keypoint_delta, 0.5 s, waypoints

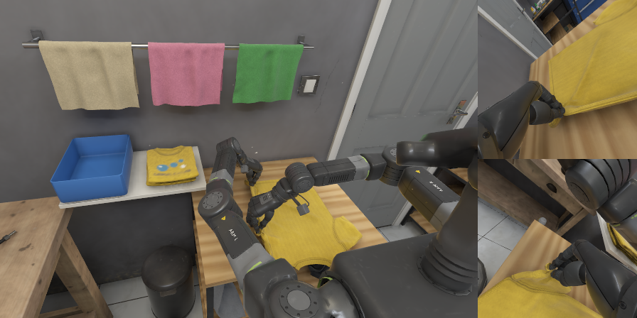R 104 649 529, 0 100 0, -99 0 -15, 0, tips 15 41 125, 24 51 126, 4 51 126, -12 47 122, -28 49 110. L 98 684 792, 2 100 4, -91 3 -41, 0, tips 13 -43 125, 22 -46 124, 4 -53 127, -13 -47 122, -27 -49 109. Base. Camera 731, 4 58 81, 100 -6 0

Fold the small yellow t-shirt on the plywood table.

R512490503499500500499500500t504531485i495483492m501491495r500500500l500500500 L509495500498500503498500503t506466484i497516492m501513494r500500500l500499500 B500500500
